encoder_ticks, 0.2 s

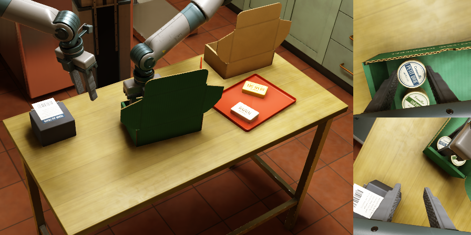R joints 100 53 -113 113 -85 66 -62, 550 -255 169, 0 17 -98, 87 48 9, 50. L joints 88 1 -119 82 91 -61 81, 579 -68 26, 0 1 -100, 1 100 1, 59. Torso joints 766. Base. Camera 1762 -540 1148, -67 34 -66, 41 91 6
3186,2645,767,3335,1083,2793,1346,50,3047,2060,697,2985,3085,1348,2973,59,766,0,0,2048

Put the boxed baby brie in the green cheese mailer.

3186,2645,767,3334,1084,2794,1346,50,3047,2061,697,2984,3087,1347,2971,74,765,0,0,2048
